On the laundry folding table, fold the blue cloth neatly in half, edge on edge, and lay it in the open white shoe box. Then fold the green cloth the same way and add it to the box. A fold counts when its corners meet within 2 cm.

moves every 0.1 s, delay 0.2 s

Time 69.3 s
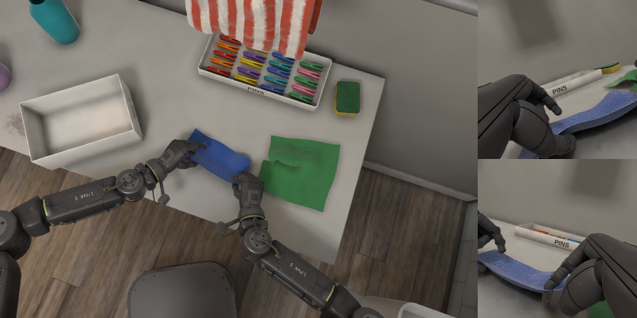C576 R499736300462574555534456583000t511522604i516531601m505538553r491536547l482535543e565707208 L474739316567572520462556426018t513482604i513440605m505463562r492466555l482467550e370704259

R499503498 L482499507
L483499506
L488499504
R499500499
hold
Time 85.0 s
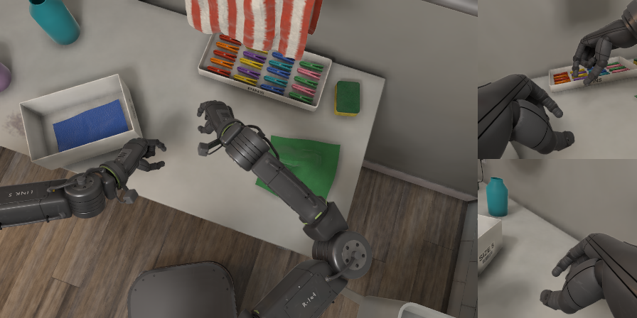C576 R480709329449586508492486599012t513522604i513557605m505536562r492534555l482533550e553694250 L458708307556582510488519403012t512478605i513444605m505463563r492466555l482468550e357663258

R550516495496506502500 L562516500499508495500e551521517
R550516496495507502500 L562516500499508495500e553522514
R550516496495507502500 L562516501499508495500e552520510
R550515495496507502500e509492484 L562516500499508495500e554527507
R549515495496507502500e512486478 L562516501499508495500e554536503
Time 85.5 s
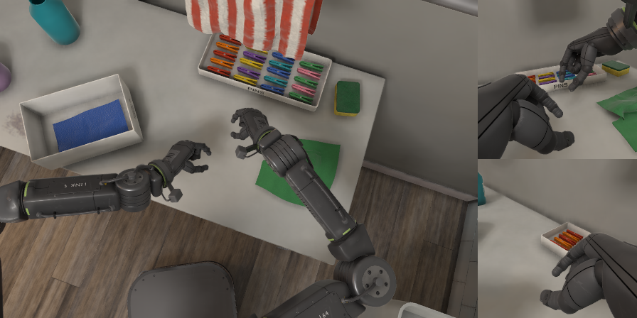C576 R500716327447585507501492600012t513522604i513557605m505536562r492534555l482533550e562690238 L483715306562579500479517404012t512478605i513444605m505463563r492466555l482468550e376670266

R546516495496507502500 L559516500499508494500e551542499
R543517495496507502500 L554518500499508494500e549543495
R537519495496505502500 L545520499499506495500e542542491
R532522494498503501500 L536522498e538539489
R526525494 L528526496e532538487
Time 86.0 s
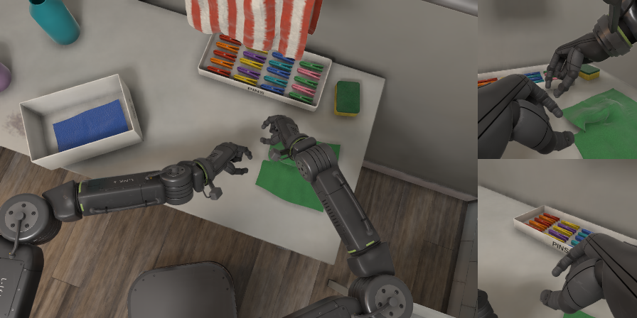C576 R519723325445583507510498599012t513522604i513557605m505536562r492534555l482533550e567685229 L508722305566574491469517407012t512478605i513444605m505463563r492466555l482468550e397683267

R522529493 L522529495e528535486
R518528493 L517529494e524530487
R514525494 L513525495
R508517496 L508517496
hold
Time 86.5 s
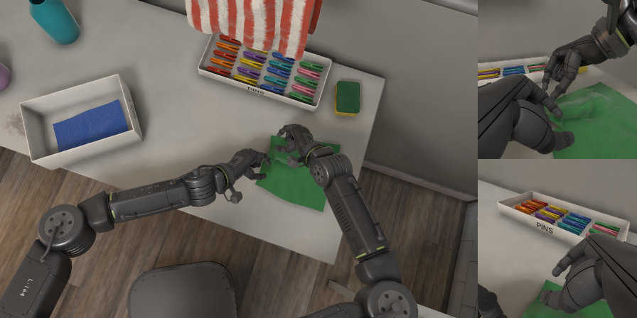C576 R529733323444583507512500599012t513522604i513557605m505536562r492534555l482533550e568683225 L519732304568573489467517407012t512478605i513444605m505463563r492466555l482468550e409697262

hold
hold
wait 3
R498498499 L498499499
R496498498 L497499499
L496499499
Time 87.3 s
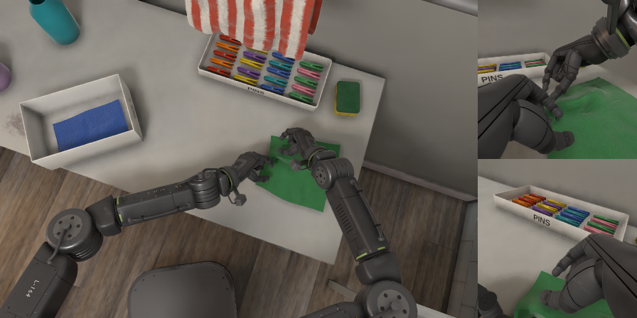C576 R530737323444583507512500599012t513522604i513557605m505536562r492534555l482533550e568684225 L520736303568573490467517407012t512478605i513444605m505463563r492466555l482468550e412701260

hold
R499499499
hold
hold
R499502499494500501500 L499504498
R499505499489500501500 L499508499
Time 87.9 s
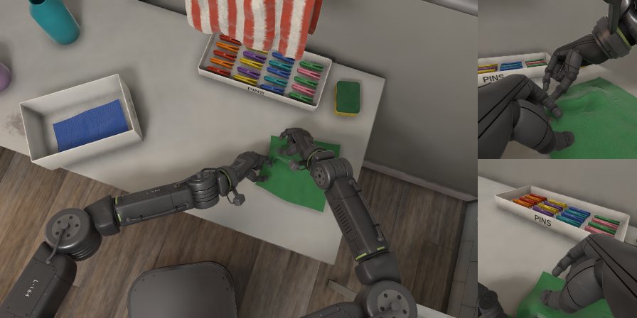C576 R530736323444583507512500599012t513522604i513557605m505536562r492534555l482533550e568684225 L520736303568573490467517407012t512478605i513444605m505463563r492466555l482468550e411701260

R499508499484500501500 L499512499
R500509499483500501500 L499512499
R499509498487500501500 L499511499
R499508498 L499508499
R499507498 L499507498
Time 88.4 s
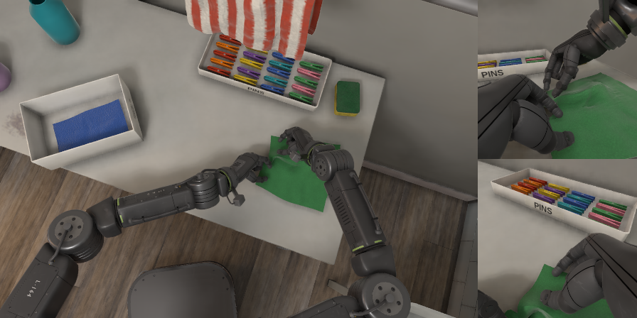C576 R530739322443582494512516598012t513522604i513557605m505536562r492534555l482533550e567687229 L520739304568573490467517407012t512478605i513444605m505463563r492466555l482468550e412703259

R499507499499500500500 L499506498
R499505499
hold
L499501499
hold
